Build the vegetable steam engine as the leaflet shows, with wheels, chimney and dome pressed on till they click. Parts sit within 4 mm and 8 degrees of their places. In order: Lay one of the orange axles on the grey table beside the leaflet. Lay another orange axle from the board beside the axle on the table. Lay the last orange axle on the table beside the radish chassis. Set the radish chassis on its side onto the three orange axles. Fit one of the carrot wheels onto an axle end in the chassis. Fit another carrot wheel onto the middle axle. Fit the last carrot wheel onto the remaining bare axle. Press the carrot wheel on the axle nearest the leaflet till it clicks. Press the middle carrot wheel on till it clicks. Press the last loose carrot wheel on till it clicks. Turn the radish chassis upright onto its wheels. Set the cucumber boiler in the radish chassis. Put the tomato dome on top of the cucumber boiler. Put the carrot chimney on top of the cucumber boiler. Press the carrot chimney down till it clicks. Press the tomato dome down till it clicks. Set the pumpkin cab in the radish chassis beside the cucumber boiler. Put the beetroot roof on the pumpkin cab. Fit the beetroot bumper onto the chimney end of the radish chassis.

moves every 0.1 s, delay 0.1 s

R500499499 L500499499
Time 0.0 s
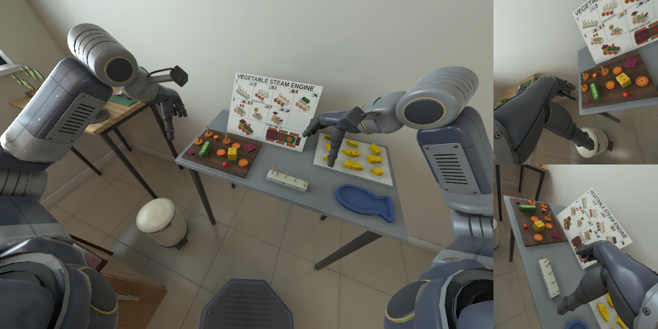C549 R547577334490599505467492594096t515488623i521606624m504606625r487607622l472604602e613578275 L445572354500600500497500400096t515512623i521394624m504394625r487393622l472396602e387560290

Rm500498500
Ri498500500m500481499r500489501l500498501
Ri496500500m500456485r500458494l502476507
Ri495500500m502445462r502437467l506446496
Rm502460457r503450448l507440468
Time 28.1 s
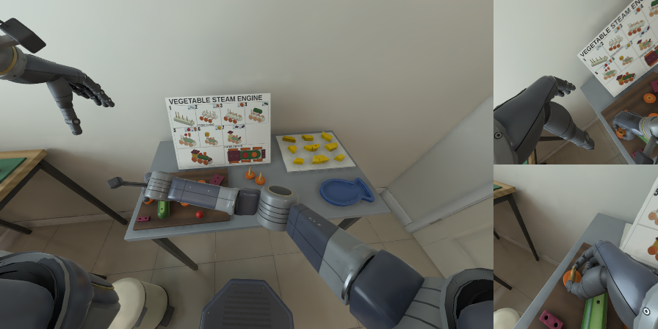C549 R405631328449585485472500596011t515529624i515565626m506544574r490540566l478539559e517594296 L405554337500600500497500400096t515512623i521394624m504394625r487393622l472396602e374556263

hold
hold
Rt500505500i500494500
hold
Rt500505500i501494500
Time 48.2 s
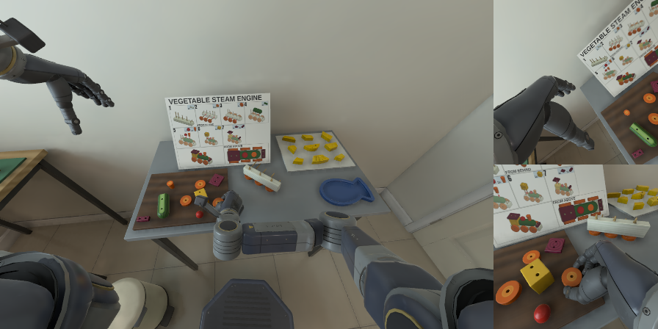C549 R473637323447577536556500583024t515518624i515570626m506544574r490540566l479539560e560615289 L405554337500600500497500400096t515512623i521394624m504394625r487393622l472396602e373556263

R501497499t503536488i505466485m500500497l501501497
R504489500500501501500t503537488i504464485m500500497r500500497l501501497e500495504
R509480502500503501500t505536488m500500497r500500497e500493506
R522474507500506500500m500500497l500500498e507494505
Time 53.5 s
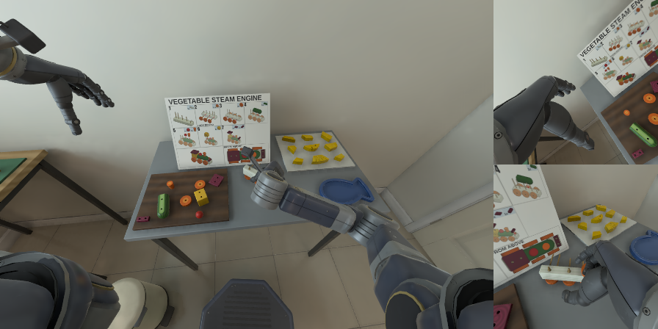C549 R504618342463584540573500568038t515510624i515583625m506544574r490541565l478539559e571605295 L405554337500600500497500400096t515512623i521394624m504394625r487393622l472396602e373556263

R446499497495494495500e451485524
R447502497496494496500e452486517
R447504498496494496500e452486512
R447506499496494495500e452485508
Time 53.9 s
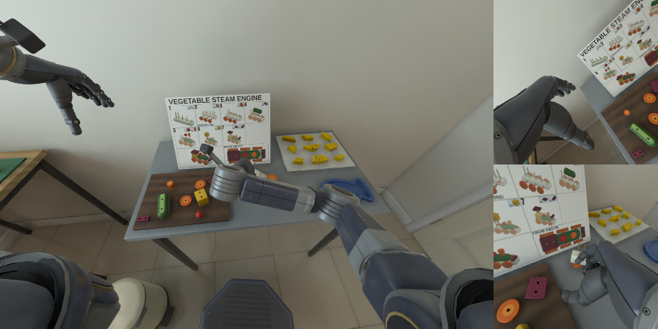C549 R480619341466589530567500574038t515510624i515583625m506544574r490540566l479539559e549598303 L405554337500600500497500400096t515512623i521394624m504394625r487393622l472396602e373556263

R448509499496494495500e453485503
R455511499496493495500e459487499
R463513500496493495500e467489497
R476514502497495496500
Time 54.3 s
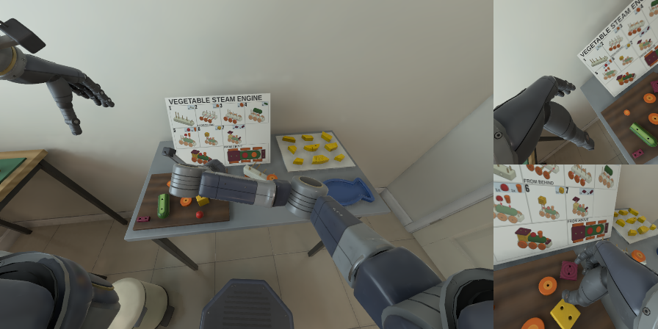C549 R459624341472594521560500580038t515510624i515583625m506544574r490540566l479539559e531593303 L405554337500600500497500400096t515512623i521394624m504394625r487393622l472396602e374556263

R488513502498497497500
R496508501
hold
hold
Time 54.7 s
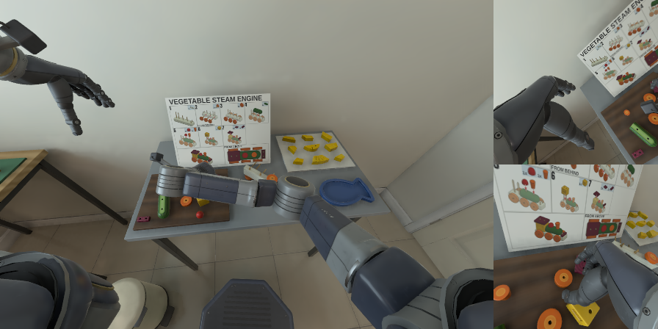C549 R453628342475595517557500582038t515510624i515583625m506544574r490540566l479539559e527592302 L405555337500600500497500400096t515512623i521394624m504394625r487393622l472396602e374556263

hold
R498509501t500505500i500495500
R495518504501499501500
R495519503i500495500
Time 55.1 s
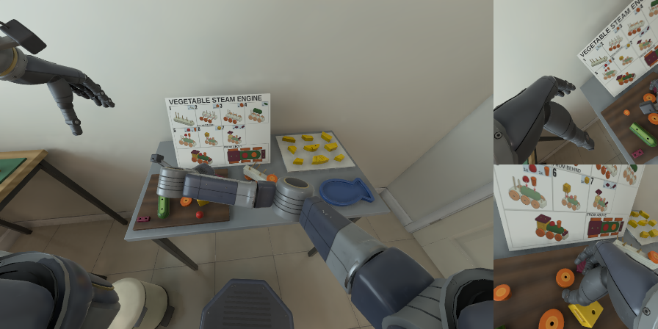C549 R452632343474595518556500583033t515513624i515579625m506544574r490540566l479539559e527594301 L405555337500600500497500400096t515512623i521394624m504394625r487393622l472396602e374556263

R497515502t500504500i500495500
R499508501500500500500i500495500
Rt500504500i500495500
R501499499t500504500i500495500
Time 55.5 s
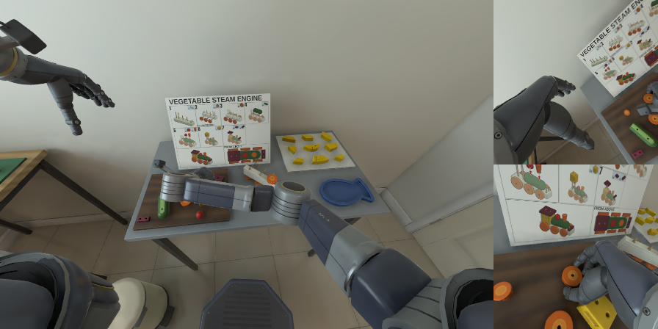C549 R451637344474595518556500583026t515517624i515574626m506544574r490540566l479539559e526595300 L405555337500600500497500400096t515512623i521394624m504394625r487393622l472396602e374556263

Rt500504500i500495500
Rt500502499i500497499
Rt500510498i501490497m500500498r500501498l500500499
R502498499t501518496i502483495m500500497r500500497l500500497
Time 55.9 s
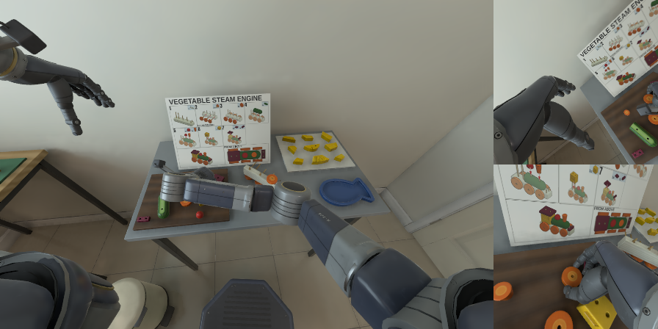C549 R451637344474595518556500583024t515519624i515571625m506544574r490540565l479539559e526595300 L405555337500600500497500400096t515512623i521394624m504394625r487393622l472396602e374556263

R504490499t501520496i502481495m500500497l501500497
R509481500t501520496m500500497r500500497
R522475502m500500497r500500497l501501498e519494510
R536474503m500500497l500500498e531497512
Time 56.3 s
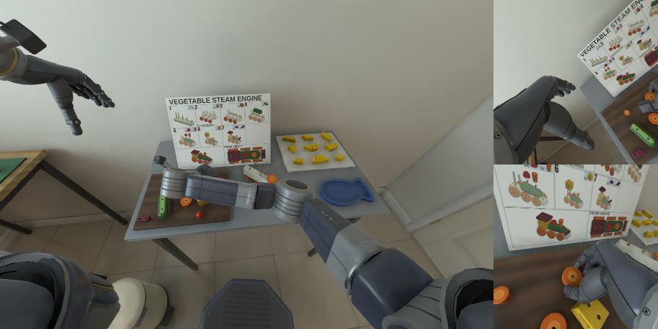C549 R456630344474595518556499583022t515520624i514570625m507544570r490540562l479540556e531594303 L405555337500600500497500400096t515512623i521394624m504394625r487393622l472396602e374556263

R544477504m500500497r500500497l500500498e537501509
R547480505m500500497l500500498e539503505
R548483505e541503502
R549486505m500500497r500501498l500501498e541503500
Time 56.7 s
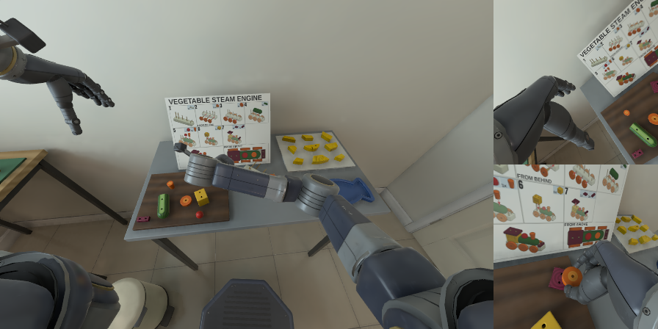C549 R478620347474595518556500583022t515520624i514570625m507544566r490540559l479540553e548594305 L405554337500600500497500400096t515512623i521394624m504394625r487393622l472396602e373556263

R549488505e541504497
R550490505e541504493
R550493505m500501498r500501499l500501499e541504490
R549496505e540505487
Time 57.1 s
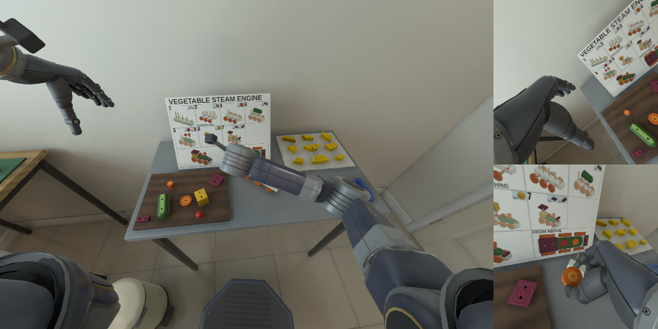C549 R497617349474595518556499583022t515520624i514570625m507544564r490541557l478541552e567596302 L405554337500600500497500400096t515512623i521394624m504394625r487393622l472396602e373556263

R543501504e535507484
R534506503r500501499e528507484
R521511502
R510513500
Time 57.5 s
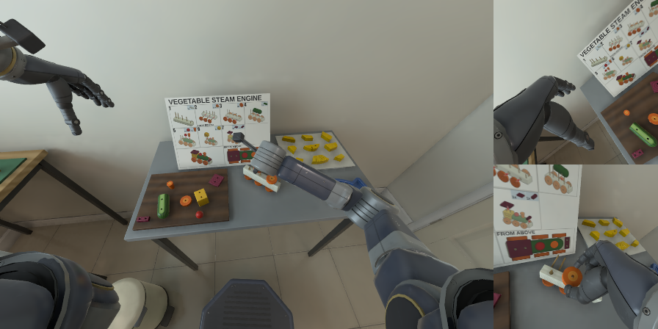C549 R511619351474595518556500583023t515520624i514570625m507545562r490542556l478541551e579600296 L405554337500600500497500400096t515512623i521394624m504394625r487393622l472396602e373556263

R503508500
R501502499
hold
hold
R501500499
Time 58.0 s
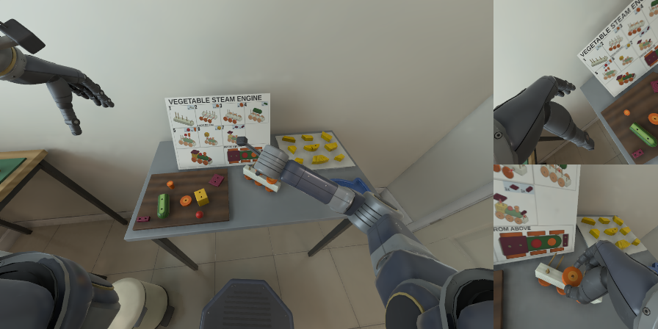C549 R512621351474595518556499583023t515520624i514570625m507545562r490542556l478541551e579601294 L405554337500600500497500400096t515512623i521394624m504394625r487393622l472396602e373556263

R501502499
R500504499
R500505500
R500505499501500501500
R501505499
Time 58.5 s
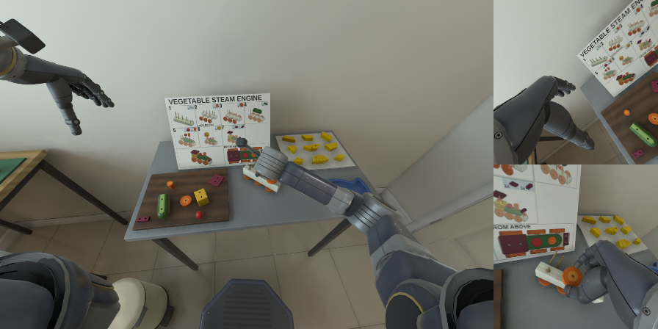C549 R512623351474595518556499583023t515520624i514570625m507545562r490542556l478541551e579602293 L405554337500600500497500400096t515512623i521394624m504394625r487393622l472396602e373556263

R501505499
R501505499
R501504499
hold
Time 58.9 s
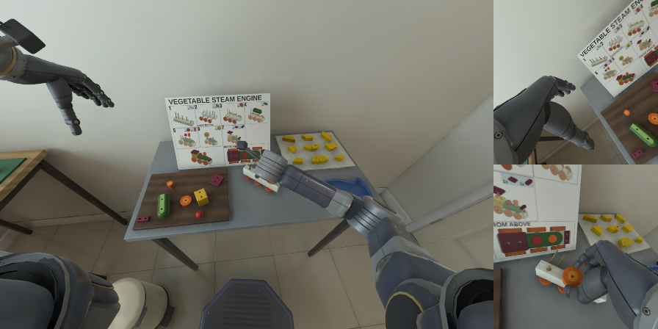C549 R512626351474595519556499583023t515520624i514570625m507545562r490542556l478541551e580603292 L405554337500600500497500400096t515512623i521394624m504394625r487393622l472396602e373556263

R501500499
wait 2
Rt500512498i502489498
R501500499500500501500t500502500i500498500
Rt500499500i500501500
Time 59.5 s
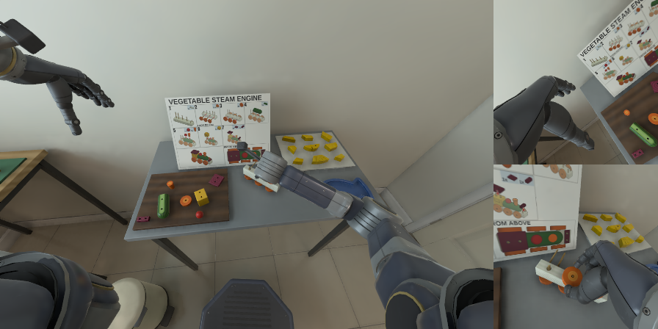C549 R512626351473595519556499583023t515519624i515571625m507545562r490542556l478541551e580604292 L405554337500600500497500400096t515512623i521394624m504394625r487393622l472396602e373556263

R501499499501500501500t500497500i500502500
Rt500497500i500503500
R501498499501500501500t500494500i500507500m500500502r500499501l500499501
R500490498500497501500t500493500i500509500m500499506r500497503l500499504
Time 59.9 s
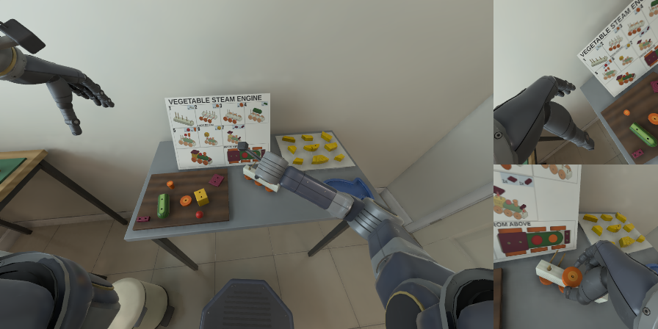C549 R512626351472594519556499583028t515516624i514574625m507545562r490542556l478541551e580604291 L405554337500600500497500400096t515512623i521394624m504394625r487393622l472396602e373556263

R496481498500493500500t500495500m500498507r500499506l500499503e503489507
R486480495500485500500i501504500m500499507r500499505l501499505e504486509
R475484492500477500500m500500506l501499504
R464489489500474499500r500500502l501499504
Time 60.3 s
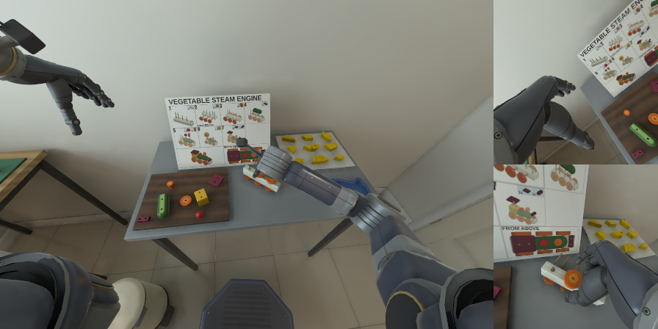C549 R507619350469594514541500591037t515510624i515583625m507543571r490540562l478540556e581599294 L405554337500600500497500400096t515512623i521394624m504394625r487393622l472396602e373556263

R456493486500474499500r500500502l500500502
R452496484500475500500r500500502e484491513
R452498484500477500500r500500502l500500501e482491514
R452501484500479500500e478493513
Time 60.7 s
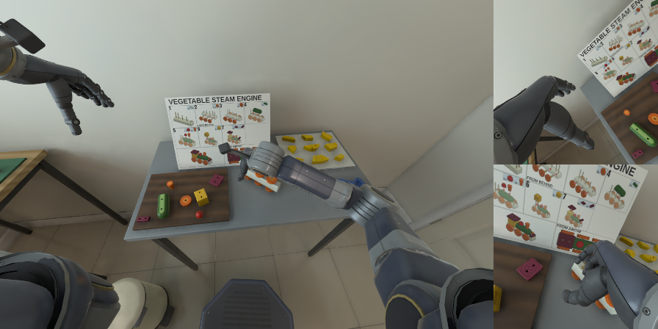C549 R487616344467595502503499600038t515510624i515583625m507543574r490540564l478539559e574596300 L405554337500600500497500400096t515512623i521394624m504394625r487393622l472396602e373556263

R452503484500479500500e475494512
R452504484500479500500e474494510
R452506484500479500500r500500501e473495509
R453508484501478500500e472495507
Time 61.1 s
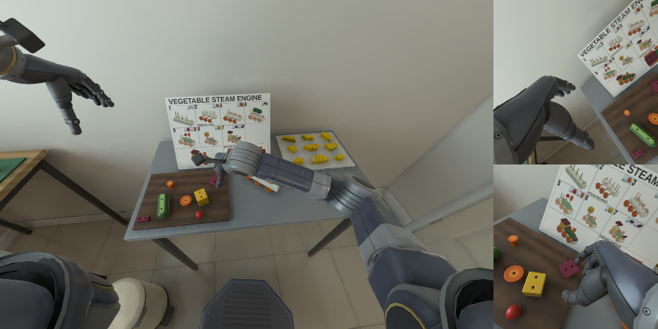C549 R466618336470595491471500596038t515510624i515583625m507543574r490540565l479539560e562593305 L405554337500600500497500400096t515512623i521394624m504394625r487393622l472396602e373556263

R455511485501476500500e473495506
R460513486500475500500
R468515488500476500500
R480514491501483501500
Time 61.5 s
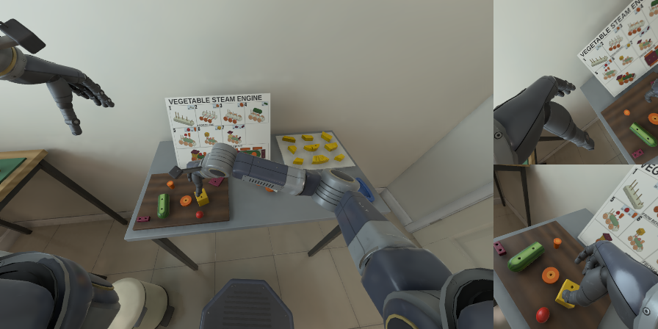C549 R447623330476595481439500579038t515510624i515583625m507543574r490540566l479539560e551591307 L405554337500600500497500400096t515512623i521394624m504394625r487393622l472396602e374556263

R490512494501490501500
R497508497500495500500
hold
hold
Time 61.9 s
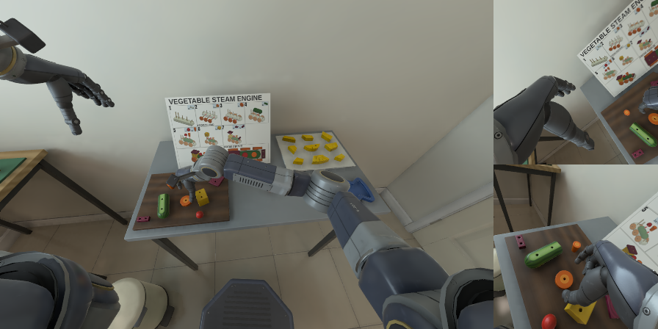C549 R442628328478595478428500570038t515510624i515583625m507543574r490540566l479539560e549592307 L405554337500600500497500400096t515512623i521394624m504394625r487393622l472396602e374556263

hold
R500509497t500505500i500494500
R498518495
R497520494
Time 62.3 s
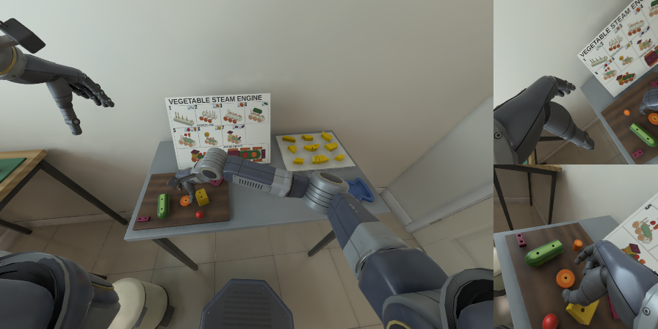C549 R442632327478595478428500570032t515513624i515578625m507543574r490540566l479539560e549594305 L405554337500600500497500400096t515512623i521394624m504394625r487393622l472396602e373556263

R497515495t500504500i500495500e498504497
R499509497
Rt500503500i500496500
Rt500504500i500496500
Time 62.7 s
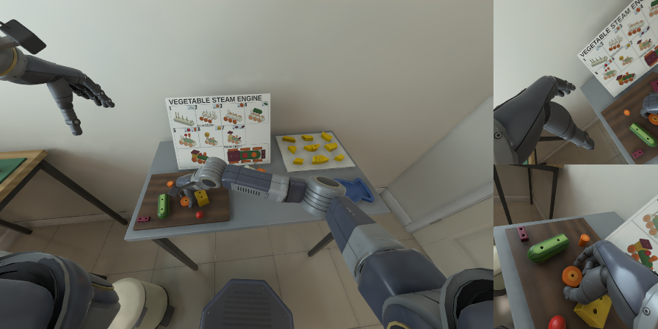C549 R441637326478595478428500570027t515517624i515574625m507543574r490540566l479539560e548596305 L405555337500600500497500400096t515512623i521394624m504394625r487393622l472396602e374556263

Rt500504500i500496500
R501499499t499500500i500501500
Rt500507499i500494499r500500499l500500499
R501497499t501515497i501486497m500500497r500500497l501500497
R501489499t502520496i502480495
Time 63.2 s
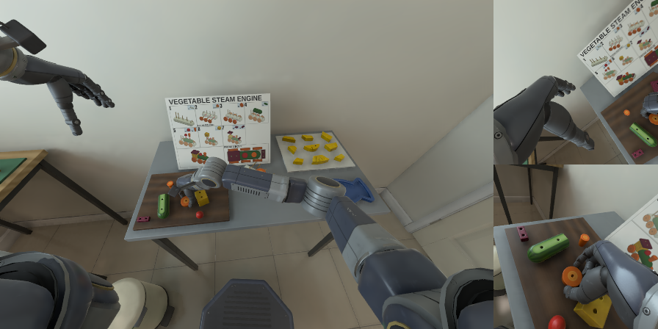C549 R441637326478595478428500570023t515519624i515572625m507543573r490540565l479539558e548595305 L405555337500600500497500400096t515512623i521394624m504394625r487393622l472396602e374556263

R502478499m500500497r500500497l501500497
R507466502t502520496i503480495m500500497r500500497l500500498
R514458506m500500497l500500498e509481510
R524458511500504500500m500500497r500500497l500500498e516481509
